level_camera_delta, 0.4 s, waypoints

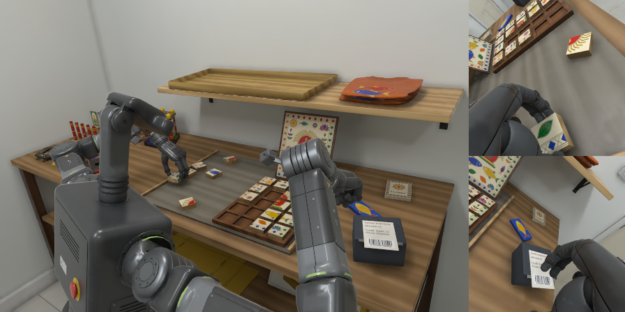R 180 440 667, 12 99 13, 65 -17 74, 54, tips 15 12 124, 24 81 126, 6 82 125, -10 40 66, -22 39 59. L -277 604 1232, 0 100 0, -88 0 48, 44, tips 15 -17 124, 24 -76 125, 6 -76 125, -10 -40 63, -21 -39 57. Base. Camera 1450, -3 40 92, 100 9 0

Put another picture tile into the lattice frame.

R500500500500500500499t500500500i500500500m500500500r500500500l501499500 L558475430500463499485t501489498i500505499m500506499r500500496l500500497 B500500500
